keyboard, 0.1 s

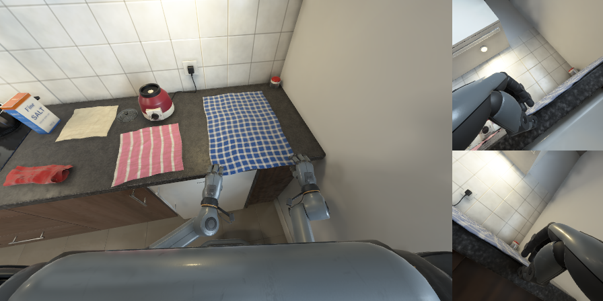R 305 612 363, -5 58 81, -2 -81 58, 18, tips 17 29 124, 25 63 125, 6 63 125, -14 63 121. L -30 612 310, 8 57 81, -6 82 -57, 17, tips 17 -30 124, 25 -63 125, 6 -63 125, -14 -63 121. Base. Head -2 55. Camera 1522, 0 82 57, 100 0 0

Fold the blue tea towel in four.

R> r1 x4 thumb 0 -2 0 index 0 3 0 middle 0 3 0 ring 0 -3 0 L> r1 s1 x4 thumb -1 1 1 index 0 0 1 middle 0 1 0 ring -1 -4 0
